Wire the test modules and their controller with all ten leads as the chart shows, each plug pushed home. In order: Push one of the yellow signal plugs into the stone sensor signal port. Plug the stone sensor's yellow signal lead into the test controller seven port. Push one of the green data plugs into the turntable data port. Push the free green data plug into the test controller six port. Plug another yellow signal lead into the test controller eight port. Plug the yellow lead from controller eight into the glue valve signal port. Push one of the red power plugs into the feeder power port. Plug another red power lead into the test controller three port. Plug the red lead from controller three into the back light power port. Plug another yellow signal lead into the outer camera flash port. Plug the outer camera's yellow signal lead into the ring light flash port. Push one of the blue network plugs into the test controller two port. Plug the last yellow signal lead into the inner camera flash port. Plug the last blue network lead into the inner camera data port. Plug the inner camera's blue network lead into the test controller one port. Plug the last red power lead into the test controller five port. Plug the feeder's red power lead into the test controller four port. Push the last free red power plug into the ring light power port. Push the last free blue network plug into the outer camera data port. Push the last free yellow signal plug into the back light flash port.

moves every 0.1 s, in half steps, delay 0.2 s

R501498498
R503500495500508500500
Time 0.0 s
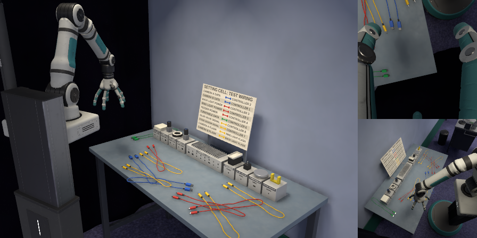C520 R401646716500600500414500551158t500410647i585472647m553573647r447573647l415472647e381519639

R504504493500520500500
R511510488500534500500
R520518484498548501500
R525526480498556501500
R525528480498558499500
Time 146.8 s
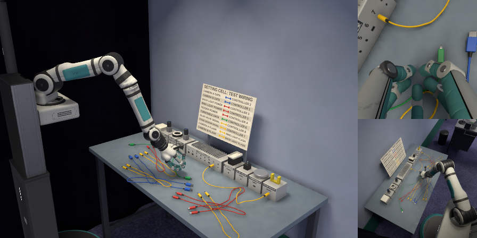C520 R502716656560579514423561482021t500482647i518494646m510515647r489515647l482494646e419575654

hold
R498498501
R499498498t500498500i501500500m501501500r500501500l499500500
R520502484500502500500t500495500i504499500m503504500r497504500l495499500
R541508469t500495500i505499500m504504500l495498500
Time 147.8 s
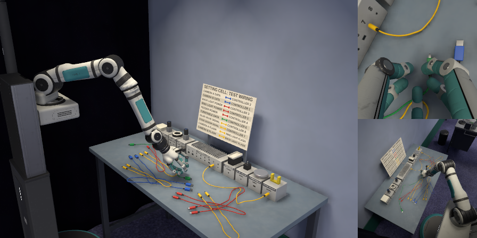C520 R508718649560579512423561484031t500477647i522493646m514519647r486519647l478492646e419580650

R508520493
R498516501
R499508502
R500504506
R501500510
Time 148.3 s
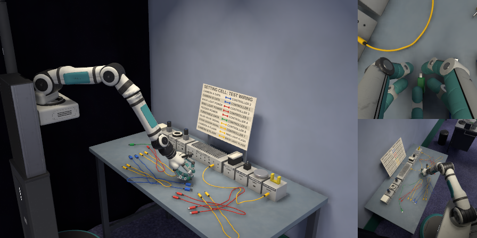C520 R514723644560579512422561485031t500477647i523493646m514519647r486519647l477493646e421588648

R502500514r499503501
R502498514
R502500514r498504502
R502500514r498505502
R502500514
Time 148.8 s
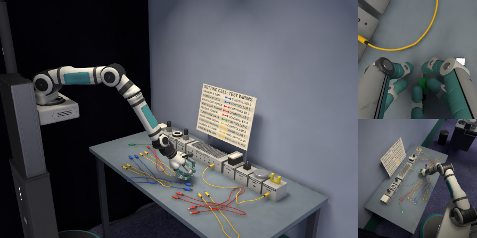C520 R515723647560579512422561485030t500477647i523493646m514519647r487517645l477493646e421589649

R504498513
R504498513r500499500
R502500512
R500502513
R500500513
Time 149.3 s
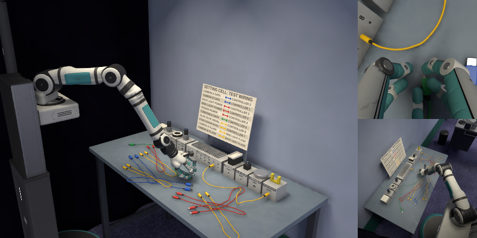C520 R517724650560579512422561485033t500477647i523493646m514519647r485521647l477493646e422590652

hold
hold
R498492499
R498486501
R498474501
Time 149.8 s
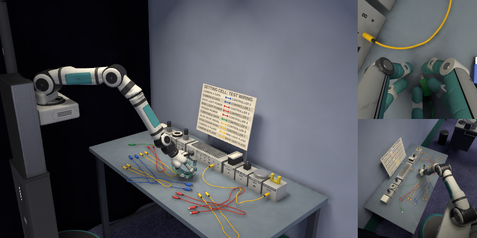C520 R517724652560579512422561485032t500477647i523493646m514519647r485520647l477493646e422591653

R492466502t500502500i499500500m498499500r502498500l501500500
R473468506t500505500i496501500m497496500r504495500l504501500
R448480514m497496500
R436484517t500501499i499500500m499499499r501498499l501500500
R434484518t500505498i494502498m496495497r504495497l506502498
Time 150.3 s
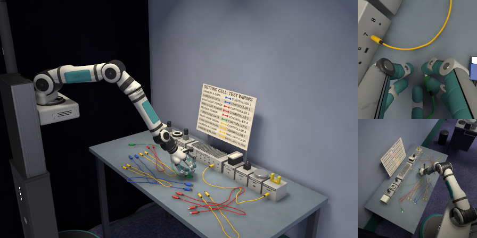C520 R515719653560579512422561485028t500479647i522493646m513518647r487518647l478493647e421584653

R434486518t500501500i498501500m499499500r500499500l502501500
R439488514
R461490510
R485494505500500500500r500501500
hold
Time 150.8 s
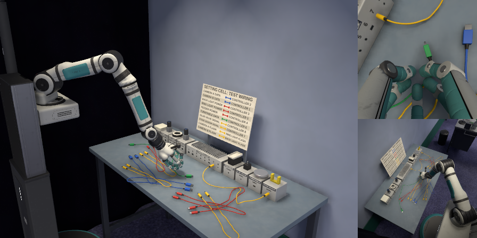C520 R499715657560579512423561485019t500482646i517494646m511514646r489514646l483494646e418573655

hold
R524506497500494500500t500498500i501499500m501501500r499502500l499499500
R548510494500490500500t500494500i505498500m503504500r497504500l495498500
R560512492500488500500r497504500
R560512492500488500500
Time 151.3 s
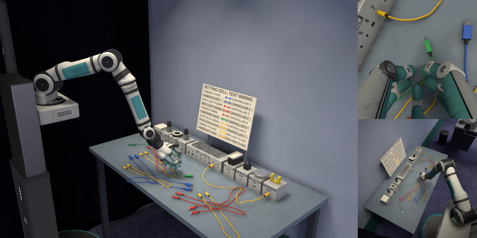C520 R499715658560579513423561484021t500482647i518494646m511515647r489515646l482494647e418574655

R560512492500488500500m501502500
R557512493500488500500
R534518496
R508522498
R498518501499500498500
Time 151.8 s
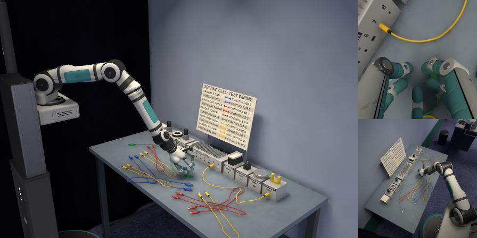C520 R516719656558579519425561475031t500476647i523493646m514519646r486519646l477492647e421586652

R498508501
R496504501
hold
Rm502503502
Rm502504502
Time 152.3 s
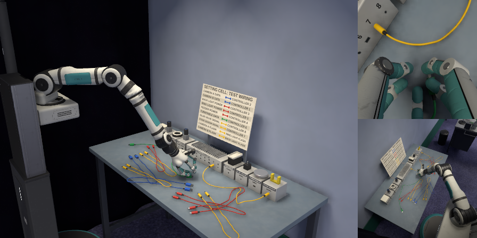C520 R517723655558579519425561474030t500476647i523493647m513517645r486519646l477492647e422591652

R498500501m502505503
R497500497m502506503
R497500490
R497500489m503507503
R496500487
R494502487m504508503
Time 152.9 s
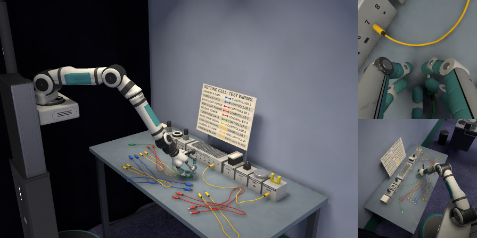C520 R517723654558579519425561474029t500476647i523493647m512517646r486519646l477492647e422591652

R495502489
Rm504508503
R496502499
R496500501m500503501
Rm498497499
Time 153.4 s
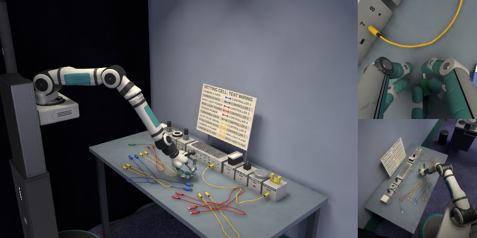C520 R517724652558579519425561474034t500476647i523493647m516523648r486519646l477492647e421591650

Rm498495498
hold
Rm499498499
R498494501
R498488499
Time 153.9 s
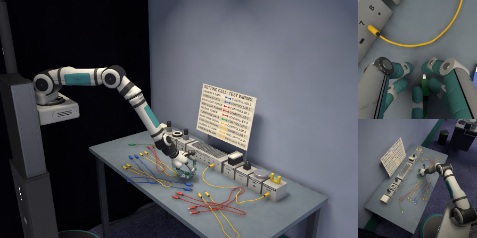C520 R517724652558579519425561474032t500476647i523493647m515520647r486519646l477492647e421592650

R496482501
R498480507
R498482513
R499488517
R498494513
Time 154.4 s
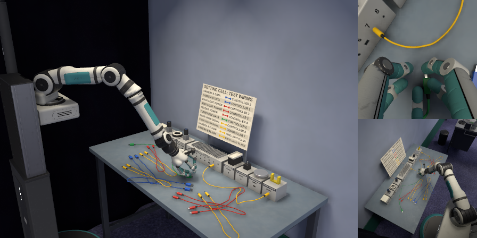C520 R517721653558579519425561474032t500476647i523493647m515520647r486519646l477492647e421589650

hold
R496498501
hold
hold
R491488505500488500500t500504500i497501500m498497500r502498500l503501500
R482478510500472500500t500505500i495502500m497496500r503496500l505502500
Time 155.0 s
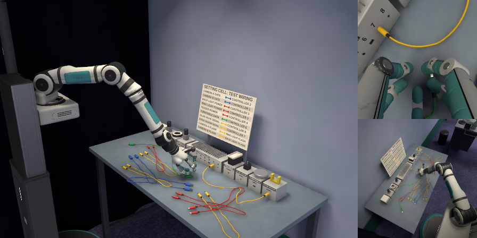C520 R517720655558579519425561474032t500476647i523493647m515520647r486519646l477492647e421588652

R470470524501458502500m497496500
R456470542499448502500t500503499i496501498m497496498r502496498l504502498
R447476560499442502500t500501500i499500500m499499500r500499500l501500500
R445478569499438502500m499499500
R443484574499438502500i500500501r500500501l500500501
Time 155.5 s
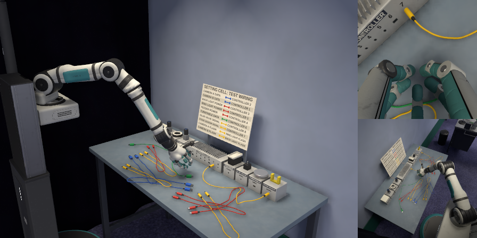C520 R510714662548580536437560450021t500481646i517494646m511515646r489515646l483495646e420583650

R443484575499440502500
R440488579499440502500
R441488582499440502500
R440490585499440502500
R440492585498438501500
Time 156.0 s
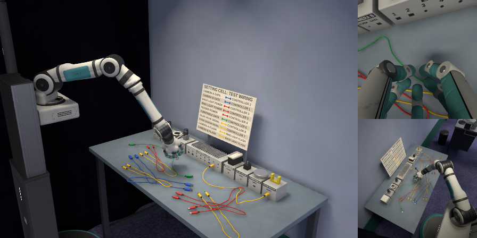C520 R495711682520582554472558423021t500481647i518494647m511515646r489515647l482494647e420579654

R440492585498440501500
R442494586498440501500
R440494587498440501500
R438496585498440501500
R440498587498442501500
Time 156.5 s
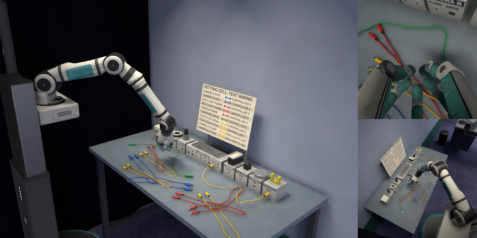C520 R479710705489583555517556419021t500481647i517494647m511515646r489515647l483494647e420579667

R440500587498442501500
R440500585500440500500
R440500585500440500500
R441502582499442498500
R441504580499442498500
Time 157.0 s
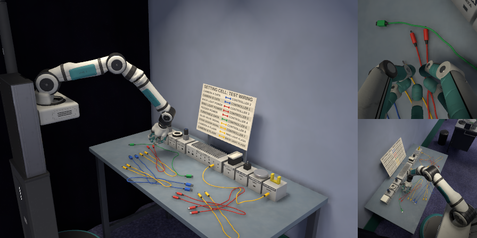C520 R462710728463584539557554439021t500481647i517494647m511515646r489515647l483494647e419582684

R442506578499442498500
R441508576499442498500
R443512569499440498500
R449514561499442498500
R462514541499456498500
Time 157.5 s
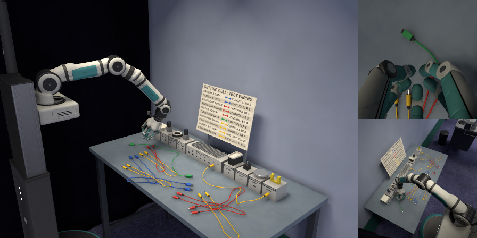C520 R447712748449585514582553477021t500481647i517494647m511515646r489515647l483494647e413588703

R475512520500470500500
R489506505500484500500
hold
R499498498
hold
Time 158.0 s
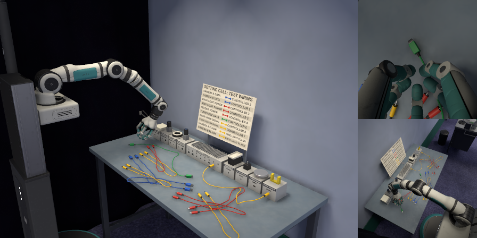C520 R440715756448586497586552503021t500481647i517494647m511515646r489515647l483494647e408595714

hold
hold
R501498496
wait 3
R477518501502500506500t500498500i502500500m501502500r499502500l498499500
R454538506500500515500
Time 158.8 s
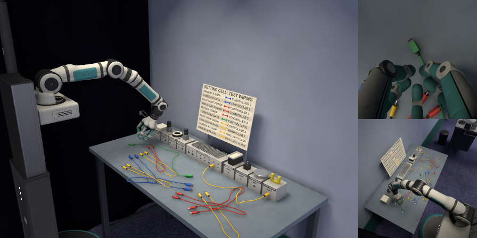C520 R440715756448586497586552503021t500481647i517494647m511515646r489515647l483494647e408595714

R442550507499500517500
R448548507500502515500
R463536503501500510500
R483524499501500504500
R498514499
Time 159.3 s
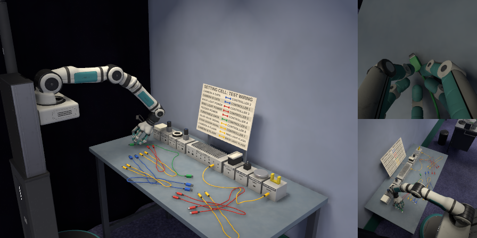C520 R429725757440580497580560502024t500479647i519494647m512516646r488516647l481494647e407604716

R499508496
hold
Rt500502500i498500500m500502502r501503502l502501500
R497504497t500505500i495501500m498499502r503500502l505502500
Rt500505500m496497502r505497502
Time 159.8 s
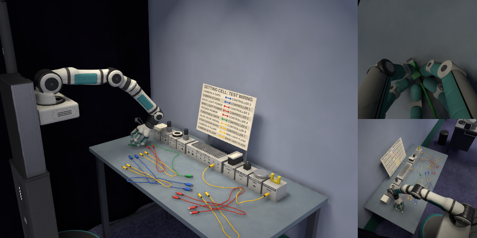C520 R428728758438579498579562502021t500479647i519494647m511513645r488513645l481494647e407607716

Rt500505500i495502500m497499501r503499501l505502500
R497504497t500505500i495502500m498500501r502500501l506502500
Rt500502500i498501499m498500500r502500500l502501499
Rt500504497i494502496m495496497r506496497l507502496
Rt500506497i491503495m493493496r507493496l509503495
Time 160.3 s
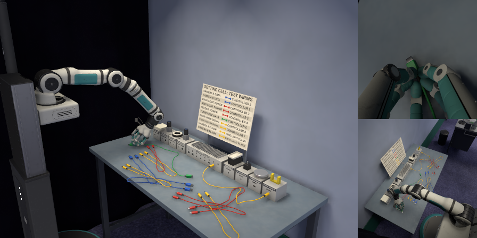C520 R428728758438579498579562502009t500487647i514495647m509509646r491509646l487495648e407608716

hold
R497500497
Rt500503498
Rr507495496
Rt500503498i492503496l508503496
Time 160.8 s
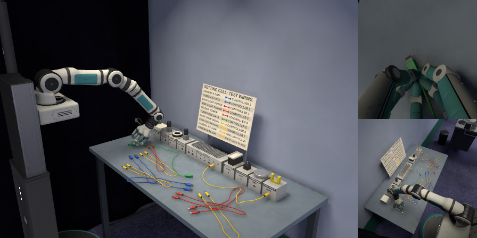C520 R427728758438579498579562502005t500490646i512495646m508507646r492507646l488495647e407608716

hold
hold
R499502496
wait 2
R497500497
R497496497
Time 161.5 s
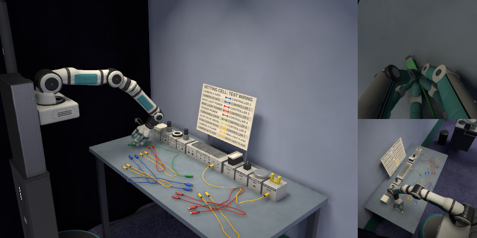C520 R427729758438578498578562502005t500490645i512495647m508507646r492507646l488495647e407608716

R497492497
R499484498
R499474498t500499501i499501500m499501500r501501500l501501500
R499462498i498501499m497499499r503499499l502502499
R499450498t500503498i492503495m494494495r506494495l508504495
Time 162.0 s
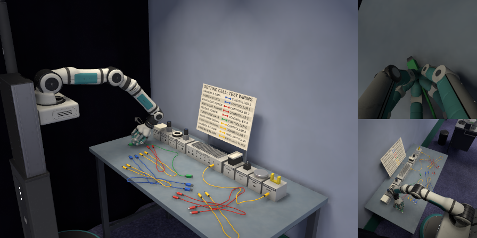C520 R427727758438579498578562502005t500490645i511495646m507507646r493507646l489495647e407606717

R499438498t500505497m493493495r507493495l509504495
R499430498
R499420498i493503496
R499418498
R501444498
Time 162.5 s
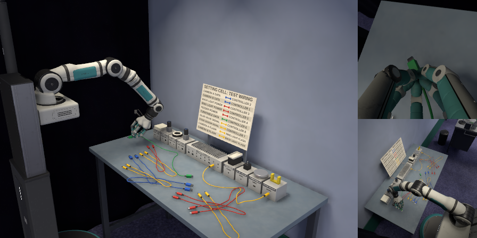C520 R427712758438579498579562502005t500490645i511496646m507507646r493508646l489496647e406593716

R499478496
hold
hold
hold
R505486490500512500500
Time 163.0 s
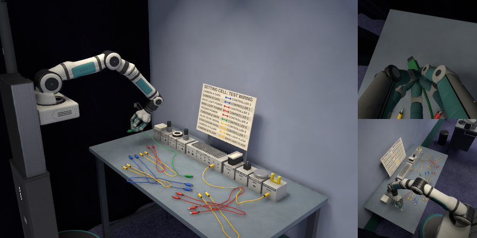C520 R427702758438579498579562502005t500490645i511496646m507507647r493508647l489496647e405583716

R515476481500526500500
R528470469501542502500
R535470458501554502500
R540474452501558502500
R542478452501560502500
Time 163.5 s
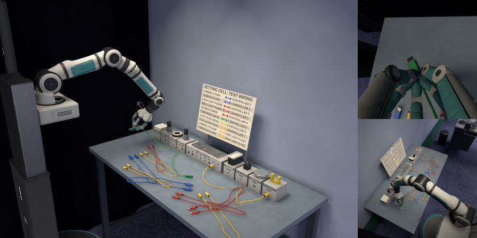C520 R431698754439578512577562484005t500490645i511496646m507507646r493508647l489496647e407578710

R544482451501560502500
R546484451500560500500
R545488449502558499500
R545488449502558499500
R547490446502560499500
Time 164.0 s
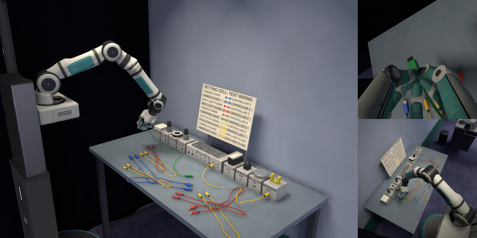C520 R444693742453578543556563447005t500490645i511496646m507507646r493508647l489496647e411567694

R547492446502560499500
R547492446501558502500
R547494448500558500500
R549494448502560499500
R548496446502560499500
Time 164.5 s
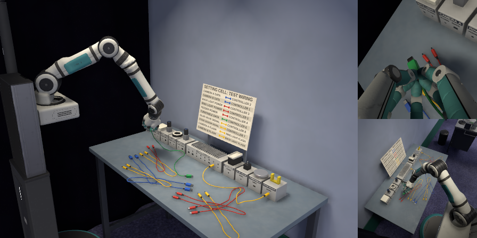C520 R457691729482576562520564426005t500490645i511496646m507507646r493508647l489496647e411560680

R550496443501558498500
R550496443501558498500
R552496443502560499500
R555498440500560500500
R556500435499560498500
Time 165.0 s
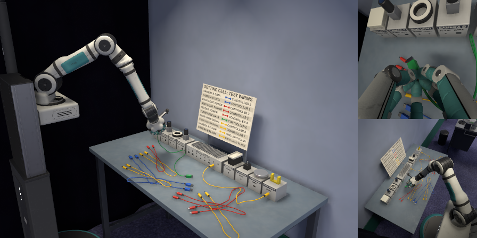C520 R472690714518575563479566428004t500490645i511496646m507507646r493508647l489496647e410555671

R556500435499556498500
R547500446501544498500
R536500460499530498500
R518498478499516498500
hold
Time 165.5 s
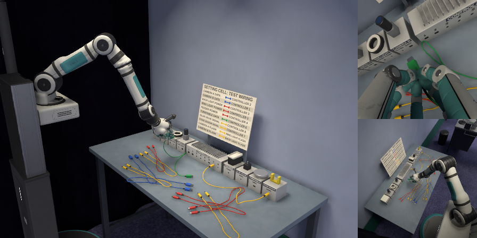C520 R487691698545575549448566446004t500490645i511496646m507507646r493508647l489496647e410554667

hold
hold
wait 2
R496498501
R497498503
hold
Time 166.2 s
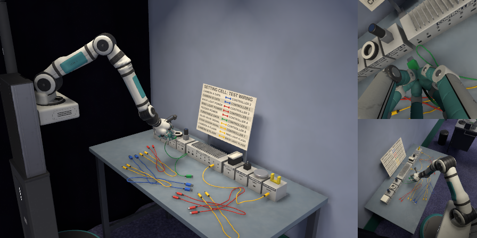C520 R489691696548575546446567448004t500490645i511496646m507507646r493508647l489496647e410555666

hold
hold
B500498500
B500491500
B500480500
B500470500
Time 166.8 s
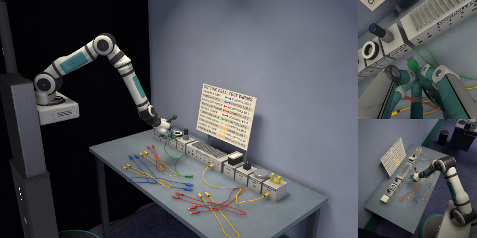C520 R489691696548575546446567448004t500490645i511496646m507507646r493508647l489496647e410555666

B500461500
B501453500
B501446500
B500441500
B500437500
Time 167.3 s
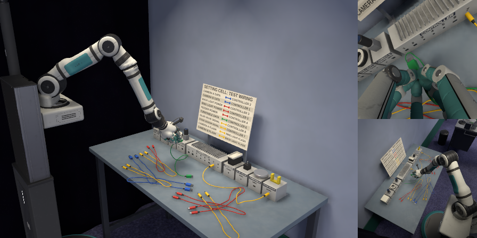C520 R499691683548575546446567448004t500490645i511496646m507507646r493508647l489496647e421555653

B500435500
B501435500
B501436500
B500440500
B500445499
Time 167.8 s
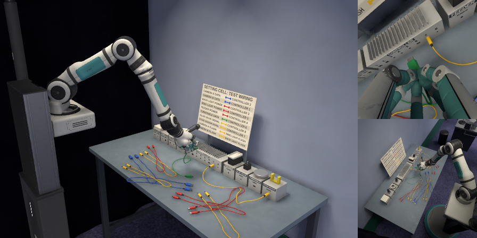C520 R521691657548575546446567448004t500490645i511496646m507507646r493508647l489496647e442555627

B500451499
B500459500
B500468500
B500477500
B500488500
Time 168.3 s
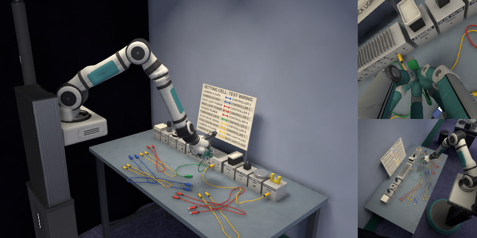C520 R539691635548575546446567448004t500490645i511496646m507507646r493508647l489496647e459554605

hold
hold
hold
hold
hold
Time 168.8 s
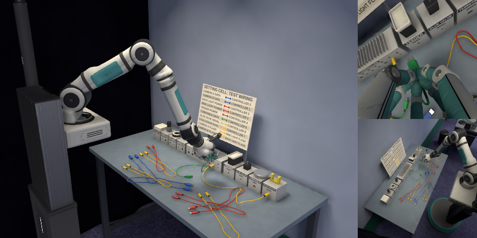C520 R542691631548575546446567448004t500490645i511496646m507507646r493508647l489496647e463554601

hold
hold
hold
R512496486501502498500
R533494469503504497500
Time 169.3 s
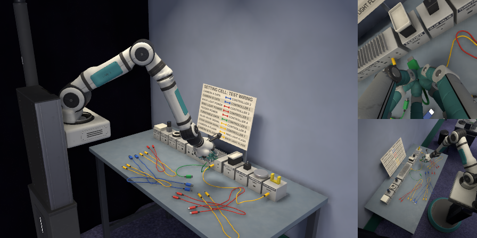C520 R542691630548575546446567448004t500490645i511496646m507507646r493508647l489496647e463555600

R553498453505504496500
R568502440505504494500
R575512438505504494500
R578520441503506495500
R576534448503506495500
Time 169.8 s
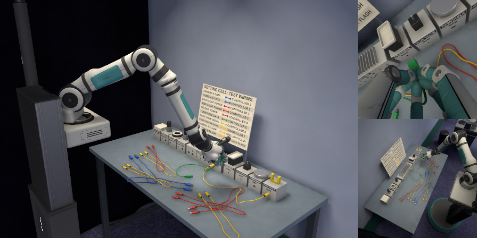C520 R555691620552571547447570452004t500490645i511496646m507507646r493508647l489496647e466560595

R572544455503506495500
R565560466503504495500
R560570476503504495500
R549582489503504495500
R537584499
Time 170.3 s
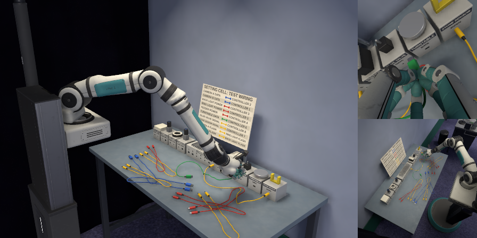C520 R575704608556568547448573456004t500490645i511496646m507507646r493508647l489496647e473580588

R523572506
R512548507499502496500
R504524505
R501506502
hold
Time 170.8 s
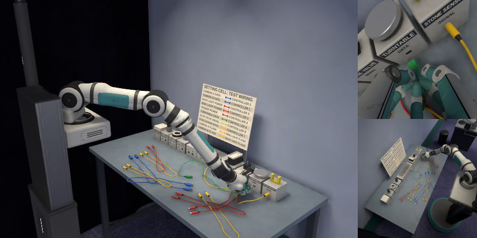C520 R583722607558567547448574457004t500490645i511496646m507507646r493508647l489496647e476606587

hold
hold
hold
R505498509502498501500
R512498513505498503500
